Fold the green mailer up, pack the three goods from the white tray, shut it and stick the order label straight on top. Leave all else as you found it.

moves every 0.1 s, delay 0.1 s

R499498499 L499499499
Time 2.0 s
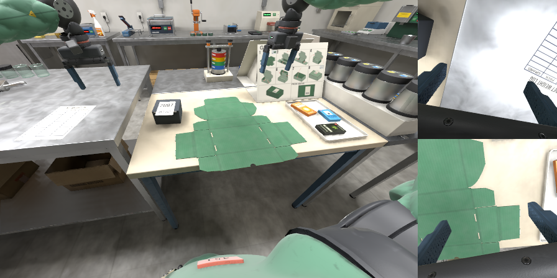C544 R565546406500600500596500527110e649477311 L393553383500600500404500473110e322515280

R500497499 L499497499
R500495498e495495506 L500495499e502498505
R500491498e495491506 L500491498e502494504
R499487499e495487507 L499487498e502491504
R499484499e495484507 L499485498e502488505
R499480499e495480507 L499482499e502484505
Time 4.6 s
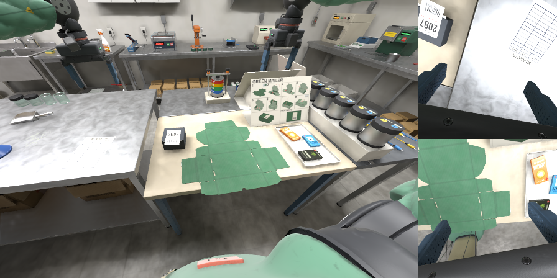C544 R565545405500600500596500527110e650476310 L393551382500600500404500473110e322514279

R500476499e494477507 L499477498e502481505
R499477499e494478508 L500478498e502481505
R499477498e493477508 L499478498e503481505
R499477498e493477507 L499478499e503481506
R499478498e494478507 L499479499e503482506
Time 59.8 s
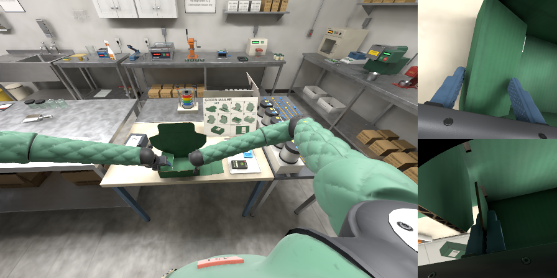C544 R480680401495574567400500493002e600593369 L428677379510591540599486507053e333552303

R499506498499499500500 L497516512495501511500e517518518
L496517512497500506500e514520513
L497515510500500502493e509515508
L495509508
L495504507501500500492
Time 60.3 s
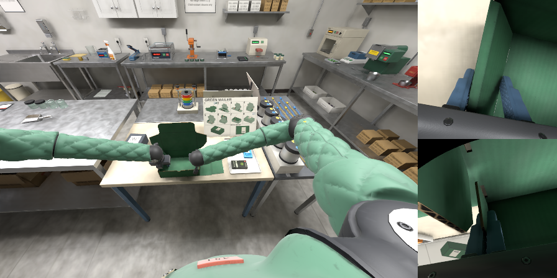C544 R480680401495574567400500493002e599593369 L426684384498594534600500507038e340559310

L494500506
L496499505500500500490
L494497502500500501490
L494496500501499501490
L495494499501499501490
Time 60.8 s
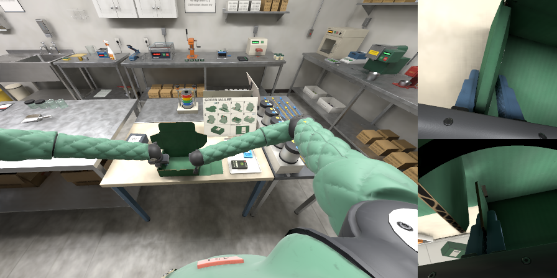C544 R480680401495574568400500493002e600593369 L423684387499594534600499506025e340559310

L496492499500499502490
L497494499500499502490
L500497499500499501491
L500502499
L502504500
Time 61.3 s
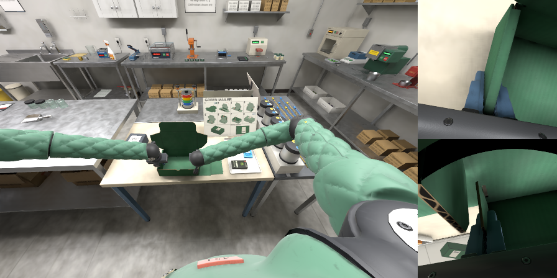C544 R480680401494573568400499493002e600593368 L421683387498594534600500507011e338557308

L502503500
hold
hold
hold
L501505507506502501500
L500509512511503502500
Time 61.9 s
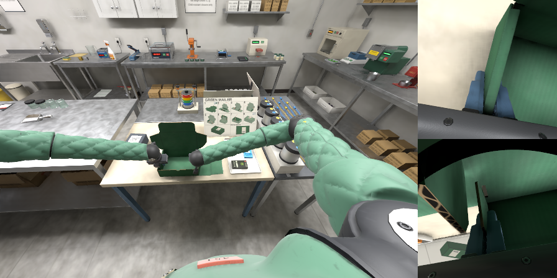C544 R480680401495573568400500493002e600593369 L421684387498594534600499507010e339558309

R500502499 L501510509509502501500
R500499499499499500524 L501509505505500500497
R499499499 L501510503503499500497
L501510503502499500497
L500510503502499500497
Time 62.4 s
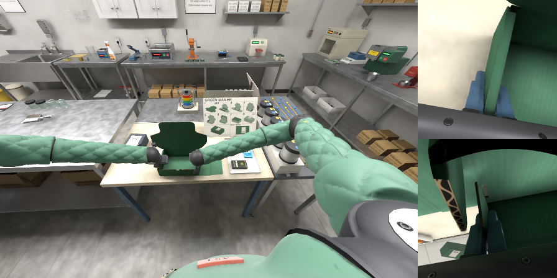C544 R480680402495574567400500492015e600593369 L421685390499590544600500503010e337562308

R501495498 L500509502
R501479490 L500507502
R502464481 L500505502
R506461474501502500500
R512466470502504500491e507489501
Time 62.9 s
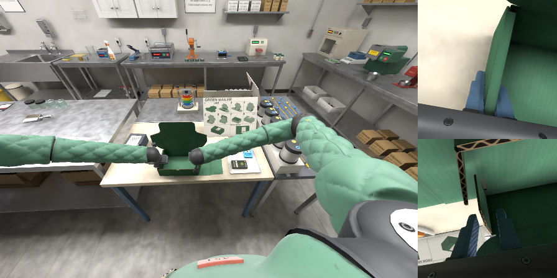C544 R480672397494574567400500492026e602590369 L421685390499590543600500503009e338562307

R522481466503506499500
R531496464504508499485
R536504462504510499500
R535506463504510500496
R535506463505510500500 L500504501
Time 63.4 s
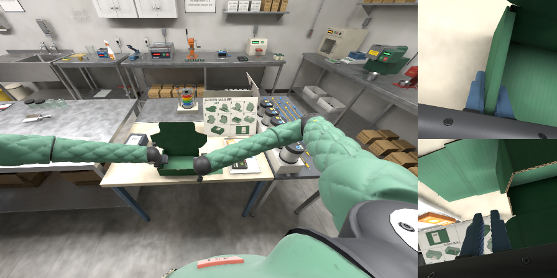C544 R493664379503570571400500504011e609590366 L421685390499590543600500503009e338562307

R534508465505510499495
R532517470504510499500e507517489
R526528478503508499500
R516538491502504499500
R508543500
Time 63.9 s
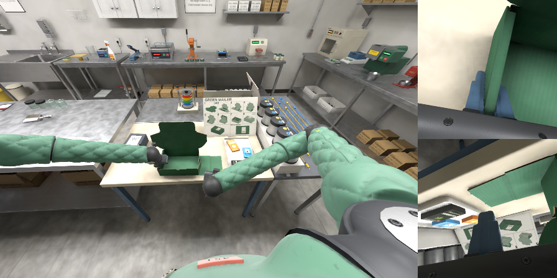C544 R510672362516565574402500521000e615600359 L421685390499590543600500503009e338562308

R503528502
R501509500500501500500
hold
hold
hold
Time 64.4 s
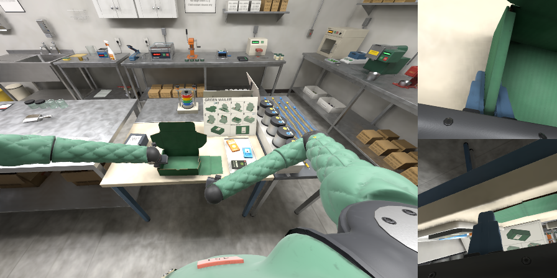C544 R512684363518564575403500523000e615605356 L421685390499590543600500503009e338562308

hold
R500499500
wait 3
R500501500 L500504501503500497500
R500502501 L500504501503499493500
R500502503 L499504501503499491500
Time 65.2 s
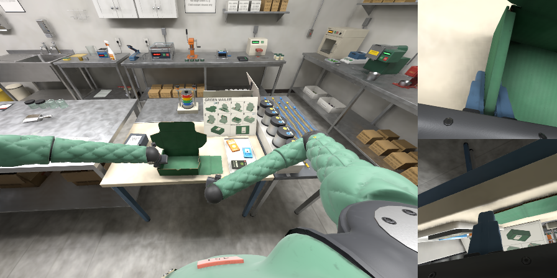C544 R512685363518564575403500523000e615605356 L421685390501590543600497503009e337562307

R501502506 L498504500503499490500
R502501509 L499504500503499492500
R503500512 L499504500503500494500
R505499519
R506499524e505488503
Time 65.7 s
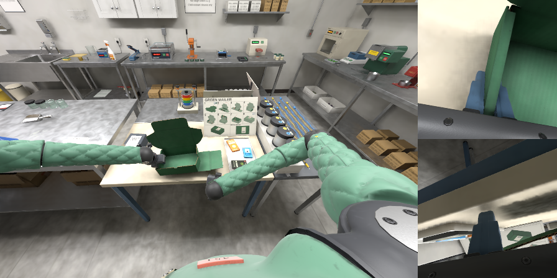C544 R513686368518564575403500523000e616604356 L421685390514589544598483504009e333563302

R506499524e504488504
R504495520500500501500
R496480511500498506500 L501504500503499504500
R486464502500495512500 L501504500503500507500
R473457498499493516500 L501505500503500509500
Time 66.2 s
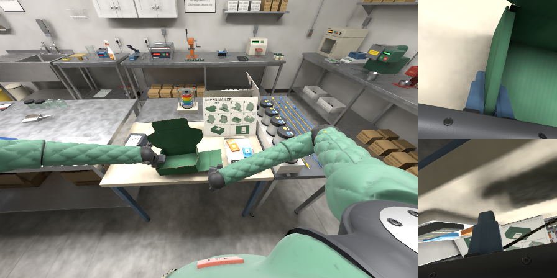C544 R513680378512565575402494521000e621598356 L421685390510589544599487504009e333563302

R463459498497492518500e505483503 L501505500503500509500
R460467499496491519500 L501504500503500508500
R462476499496491519516 L500504500503500506500
R468485498496491516500 L500504500
R472491498496490513536
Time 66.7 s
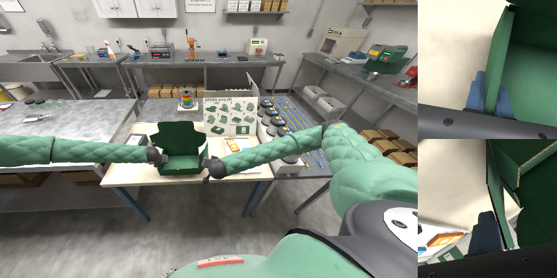C544 R495663378479568570407463508000e625591356 L421685390499590543600499504009e337562307

R474496498495490510500 L500504500503500501500
R474500499495490507524
R476505499494492502500e486496511
R478508498493494499509e479495515
R481510500492495496500
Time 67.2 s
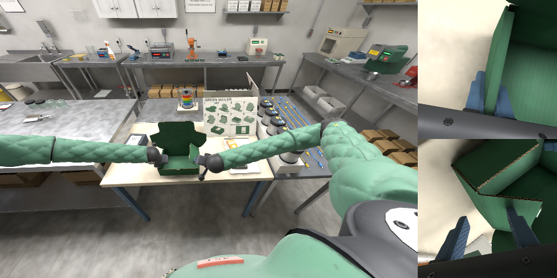C544 R481664378460571558412453498061e624589357 L421685390499590543600500504009e337562307

R485512501492496493500
R489513504492497490500
R491514505493497487500
R494514508494498485500
R497516509494499483493
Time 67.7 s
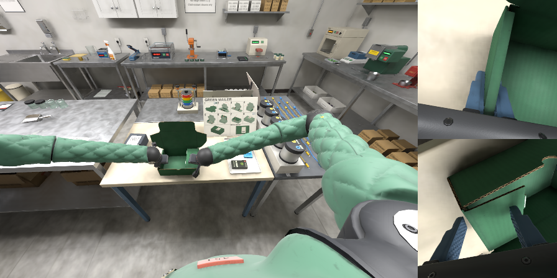C544 R475671380470584544405468497062e612585366 L421685390498590543600500504009e338562308

R500517510495499483500
R501516511496499483486
R503516511496500485500
R503516512496500488500
R503516511497500493500
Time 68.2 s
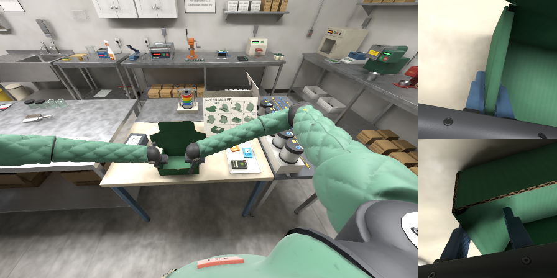C544 R476679386496593536400496497044e596580374 L421685390497590543600501505009e338562308

R503514510499500498493
R504508508
R505504508501500500490
R506501507501500499493
R505500506501500499490
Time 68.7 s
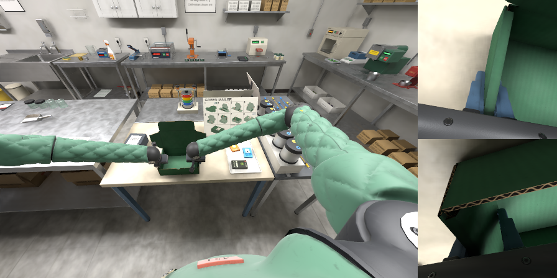C544 R477684390499594534400500497030e593581374 L421685390497590543600501505009e338562307

R506498504501501500490
R507496502500501500478
R507494501
R506493501
R502494500
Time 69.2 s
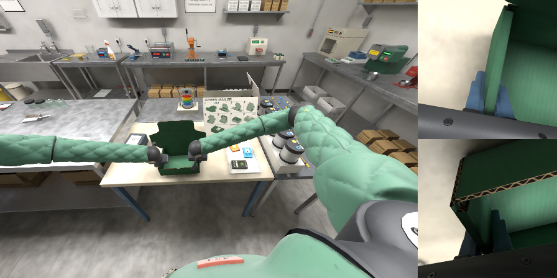C544 R480683391498594534400499497011e596580373 L421685390497590543600500506009e338562307

R501497500
R500501500e493500502
R500504500
R500503500
hold
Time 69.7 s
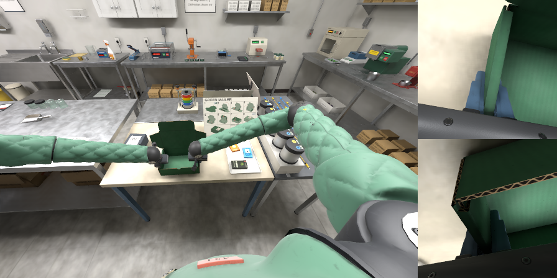C544 R480684392498594534400499497011e596580374 L421685390497590543600500506009e338562307

R500500500501501499500
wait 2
R500505508507499500500 L500507499502501500500
R500509515512497500500 L500509500501500500500
R500509513510498500500
R501508507505500500497 L501509499501501500517
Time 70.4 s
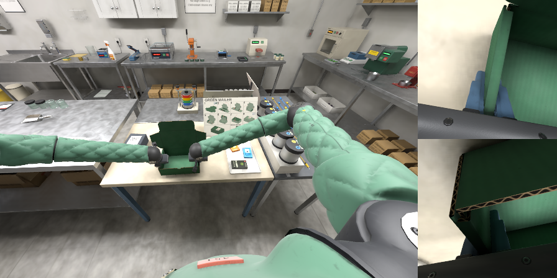C544 R480685395497591542400499494010e595581374 L421685391497590543600500507010e338563309

R501509505503501500497
R501509504502501500497
hold
R501509505503501500497 L499506500
L499500501
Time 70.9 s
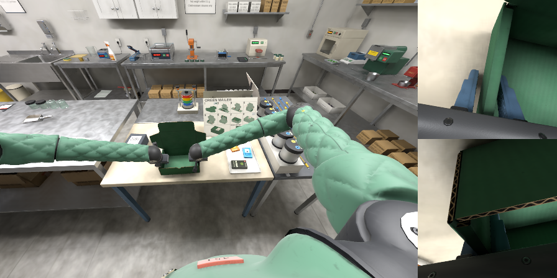C544 R480685396497590543400500493009e595582375 L421686391497591541600500506027e339562310

L499490500
L500471495499500500500e497479499
L501454488493499499500
L501446485489497497500
L498450484486493494497
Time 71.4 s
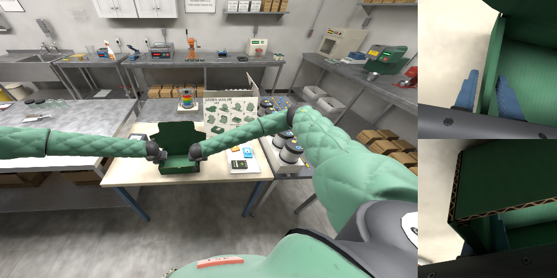C544 R480685396497590543400500493009e595581374 L421675389498593537600500506027e338553308

L490464486484486489500
L484478487483478483500
L481486490484474480500
Re495509499 L482488494484473481495e483512478
L483488499484473482500e488513483
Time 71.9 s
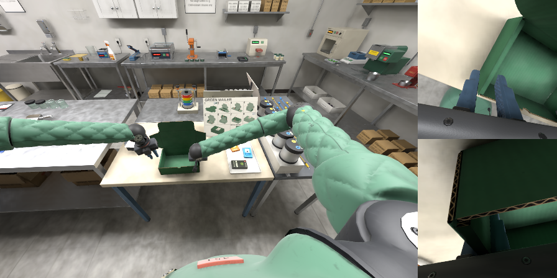C544 R480685396497590543400500493009e595581374 L415658382514598512591482539024e328545297

L485488504484473482495e490516486
L487490509484472483500
L487490516484471484496
L488491520485472485500e501518501
L487491524485471485491e502517502
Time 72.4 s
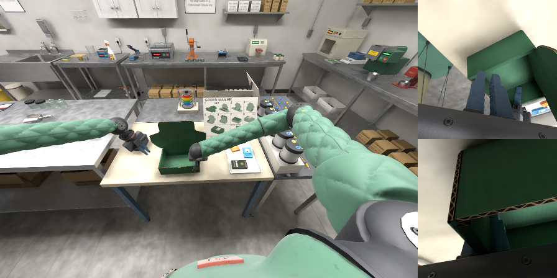C544 R480685396497590543400500493009e596581374 L407653386544590498550478584009e322552288

L488491527484471485500e504519505
L489493530485474484500e507523509
L493496540488480481500e514533517
L501500546493487479500e522542525
L521505537498493478500e525549525
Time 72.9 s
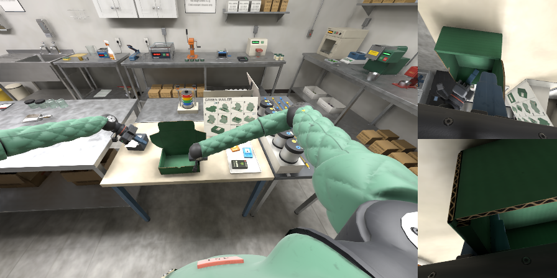C544 R480685396497590543400500493009e596581374 L400649402569572502500497600000e324562290

L537506519501498479510e522547516
R502508502 L533503501502500487500e513537505
L520500490501500495530e504526496
L511498486e500520492
L512499486500500500518e501519493
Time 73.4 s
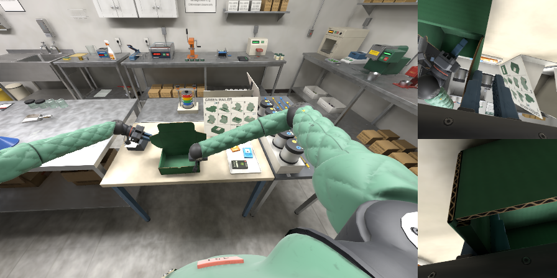C544 R480685396497590543400500493009e596581374 L412651411586550506493500600028e330580293

L517499489
L522500491
R502508502503501499500 L527500495
L529500498501500500495
L528500501
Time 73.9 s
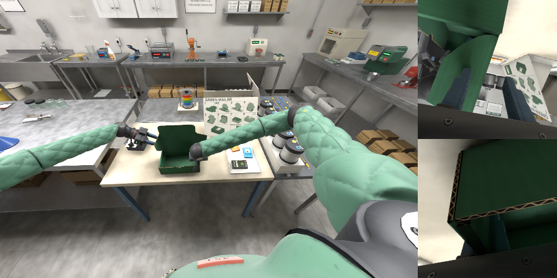C544 R480685396496590543400499493009e597581374 L420651406587550506493500600046e330585290

L527500504500500501484e513503516
L523499505e514501519
L518499506500500500484e513503516
L512499505
L506499504501500500495
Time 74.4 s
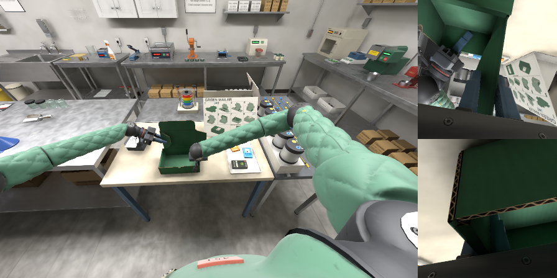C544 R480685396497590543400499493009e596581374 L431652408586550506493500600014e333586295

L502499503
L502499502500500500497
hold
hold
hold
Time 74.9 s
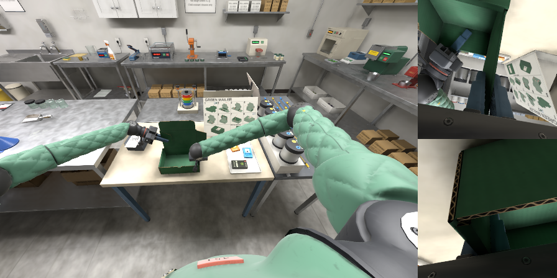C544 R480685396497590543400500493009e596581374 L433651409587550504495501600008e335586297

L502499500501499501514
hold
hold
hold
L501499500
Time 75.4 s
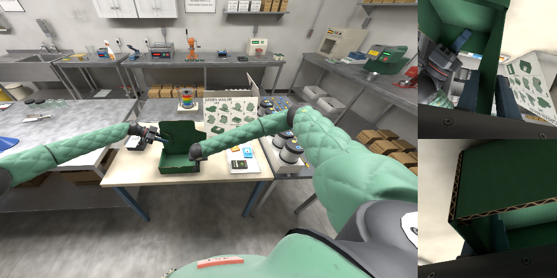C544 R480685396497590543400500494009e596581374 L433652409586550505494500600022e335586297

hold
L494499497500499500520
L483499493
L470499490500500500504e492501489
L462499491e491499487
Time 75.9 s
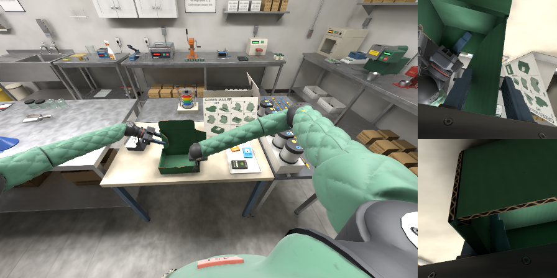C544 R480685396497590543400500494009e595581374 L428651408586550506493500600047e332586294

L468499494e495500492
L485499497
L499499498
hold
hold
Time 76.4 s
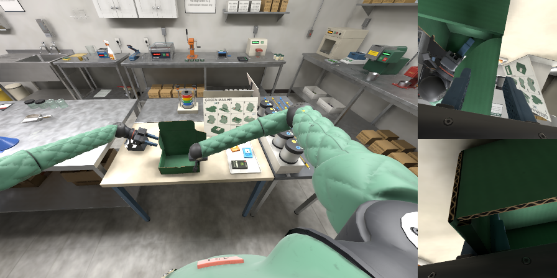C544 R480685396497590543400500493009e596581374 L417652406586550505494500600046e329585289

L501499500
R501508502503500500517
hold
hold
hold
R502507502
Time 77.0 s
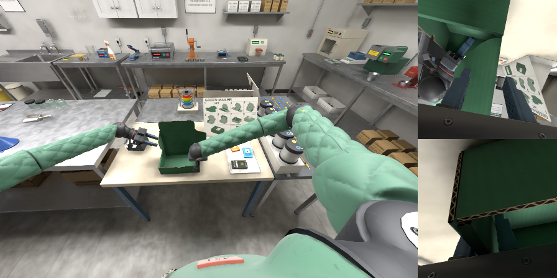C544 R480685396497591542400500493026e595581374 L417652406586550505494500600046e329585289

R502502502 L498499495
R502495502 L494499490500500501500
R502478497500501500500 L492498487
R502458489494500500500e507477503 L492497486
R504447486490502500500e509471503 L492498485501500501500
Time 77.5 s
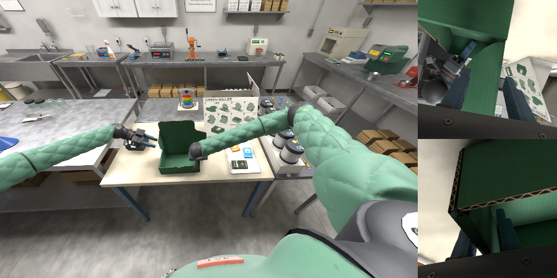C544 R481682395498591542400501494026e597579373 L415652402586551505494500600046e327584284

R508447485488507500507e508472502 L492498485500500502504
R518462490490520501500 L492499486500500503500
R528481498493533502513 L495501486500500504506
R535493502495541502500 L496503486499500505500e498493499
R538496502496544502505 L496501485499500506503
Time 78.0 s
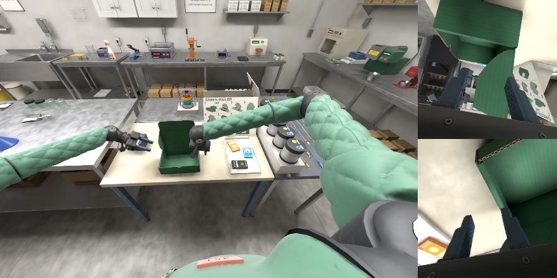C544 R488661390504597525402499521039e606568373 L410652395584554506493500600052e322581278

R536497501496543502500 L496500485500500506500
R535498500496543502506e518507490 L496501484500500506504
R534499500497543503500 L496501484499500507500
R534501502498543503506 L497501483499500508504
R533503506499543504500 L498502483499500509500
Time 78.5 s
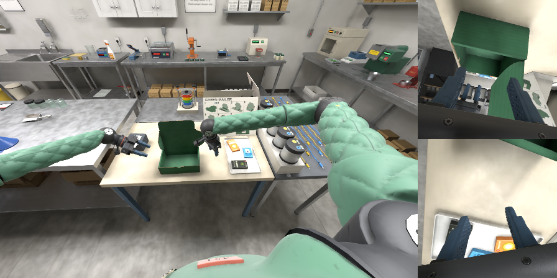C544 R506660391514599509449499586050e619572365 L407653387577563505493500600059e318575273

R532505510499543504506e521507486 L499502484499500509504e499486502
R532507515500543504500e519506486 L500502484500500509500
R530508520501542504505e517506487 L499502484500500509504
R531510528501543504500 L498502484499500509500
R529510536502542504505 L498501484499500509505
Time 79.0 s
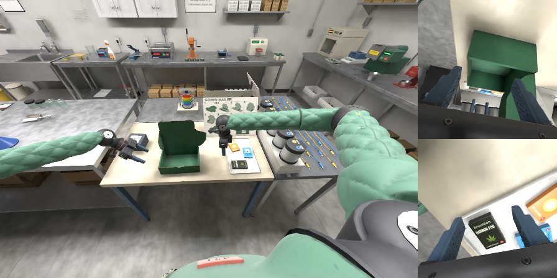C544 R523663398509600498529499596067e633575355 L406655378565575505493499600071e314567270

R527511542503540503500 L497501483499500509500
R525512545503537502505e496508501 L498502483499500509504
R524512547503536502500e492508504 L498502483499500509500
R522511547503535502500e490509505 L498502484499500509500
R516507534503524502500 L498500488499500507500
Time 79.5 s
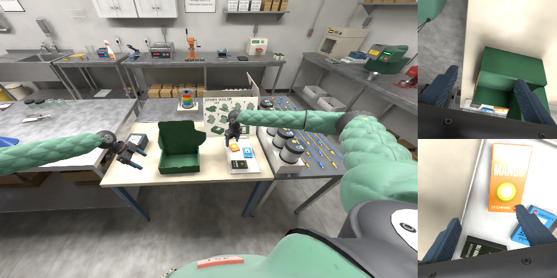C544 R538670422502600498586499550077e636578352 L405657370552585504492500600080e313560268

R506502513502509501500
hold
R499498498
hold
hold
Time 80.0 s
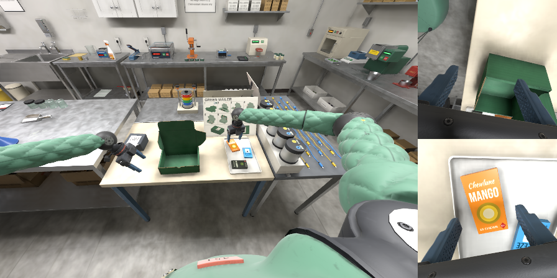C544 R542673430500600500595500530077e636580352 L404657367547588503492500600080e312558268

R499499499
L500499498
hold
R499498498
hold
